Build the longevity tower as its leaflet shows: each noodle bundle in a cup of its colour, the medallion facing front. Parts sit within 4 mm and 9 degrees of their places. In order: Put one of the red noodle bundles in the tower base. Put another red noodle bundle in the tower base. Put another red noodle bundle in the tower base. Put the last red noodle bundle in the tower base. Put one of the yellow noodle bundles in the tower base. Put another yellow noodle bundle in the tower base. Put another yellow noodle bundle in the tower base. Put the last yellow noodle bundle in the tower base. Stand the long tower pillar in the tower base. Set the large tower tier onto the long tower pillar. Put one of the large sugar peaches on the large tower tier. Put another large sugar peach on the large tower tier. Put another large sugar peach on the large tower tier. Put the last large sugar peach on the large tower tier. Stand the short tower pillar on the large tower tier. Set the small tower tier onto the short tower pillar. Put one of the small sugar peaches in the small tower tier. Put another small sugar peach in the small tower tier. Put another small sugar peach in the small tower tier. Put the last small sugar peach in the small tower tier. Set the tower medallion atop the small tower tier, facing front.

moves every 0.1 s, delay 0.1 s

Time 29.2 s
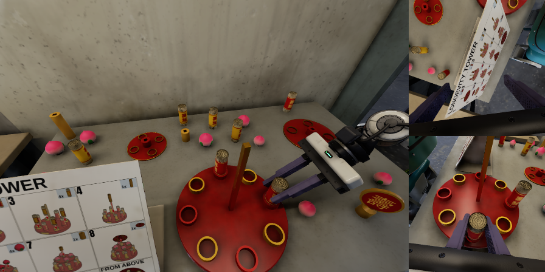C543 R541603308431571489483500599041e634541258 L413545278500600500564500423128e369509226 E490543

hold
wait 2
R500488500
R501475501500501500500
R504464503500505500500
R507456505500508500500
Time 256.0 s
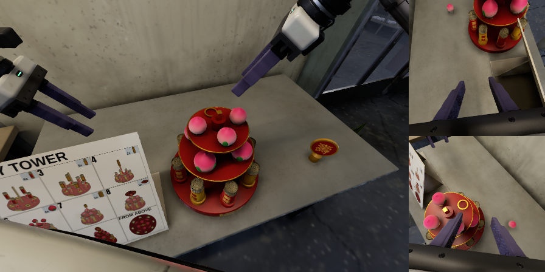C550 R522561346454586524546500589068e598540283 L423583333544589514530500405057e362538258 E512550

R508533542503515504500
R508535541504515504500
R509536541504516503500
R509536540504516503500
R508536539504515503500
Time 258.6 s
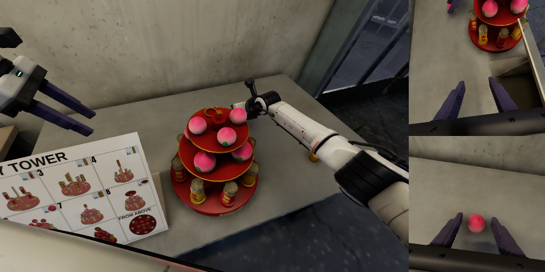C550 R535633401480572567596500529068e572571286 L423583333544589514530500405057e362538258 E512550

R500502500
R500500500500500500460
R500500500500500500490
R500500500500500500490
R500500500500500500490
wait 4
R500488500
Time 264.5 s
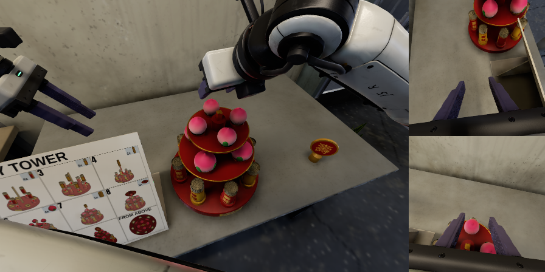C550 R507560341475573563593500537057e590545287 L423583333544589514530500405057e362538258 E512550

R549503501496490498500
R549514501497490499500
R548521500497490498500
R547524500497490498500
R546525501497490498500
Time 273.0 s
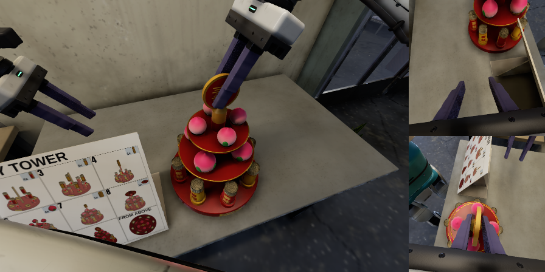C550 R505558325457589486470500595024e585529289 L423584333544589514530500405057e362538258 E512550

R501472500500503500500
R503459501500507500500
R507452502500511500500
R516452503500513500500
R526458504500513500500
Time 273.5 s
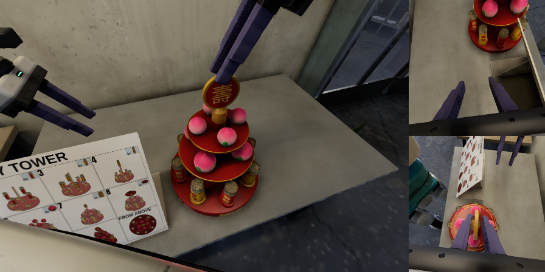C550 R506541325456589491480500598024e584519288 L423584333544589514530500405057e362538258 E512550

R538473506500513500500
R548489508500514500500
R551504508500514500500
R551514505500513500500
R550519501500513500500
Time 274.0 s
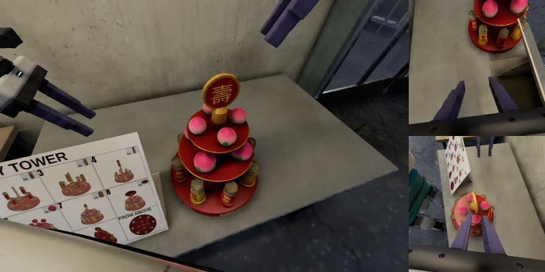C550 R528530329455589503506500600024e596515280 L423584333544589514530500405057e362538258 E512550

R549520497500513500500
R548521491500513500500
R546521486499513500500
R544521480499513499500
R541520475499513499500
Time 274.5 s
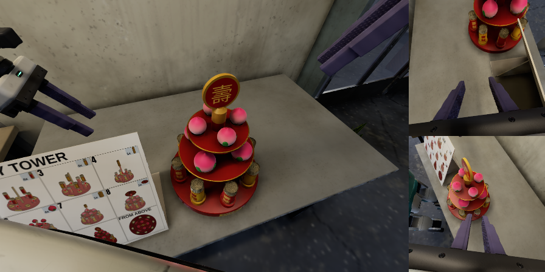C550 R555541325456589515532500595024e617525264 L423584333544589514530500405057e362538258 E512550

R539520470500513500500e528512450
R537520467500513500500e525511444
R535520465499513500500
R533520466499513500500
R529519470499511500500
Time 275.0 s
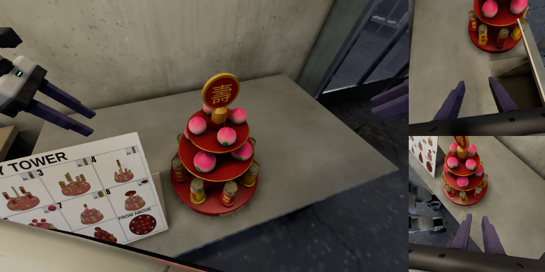C550 R577552308462589526555500583024e632532234 L423583333544589514530500405057e362538258 E512550

R523518475499509500500
R514518485499506500500
R507516493499503500500
R503509498
hold
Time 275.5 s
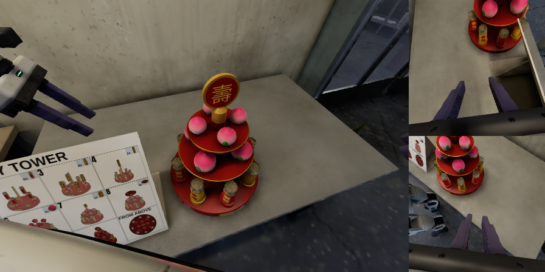C550 R587563297466589531567500574024e634535213 L423583333544589514530500405057e362538258 E512550

R500500500
hold
hold
hold
hold
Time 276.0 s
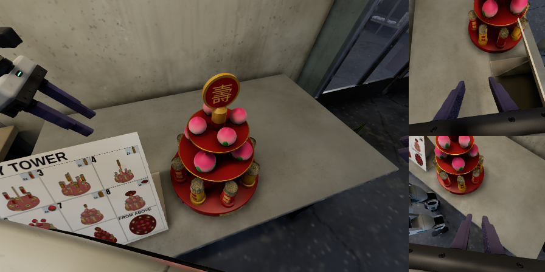C550 R588563297466589530567501574024e634535212 L423583333544589514530500405057e362538258 E512550

hold
hold
hold
hold
hold
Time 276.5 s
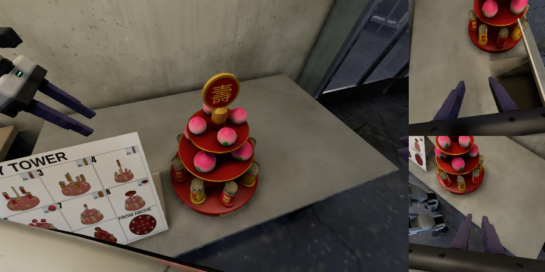C550 R588563297466589530567501574024e634535212 L423583333544589514530500405057e362538258 E512550

done
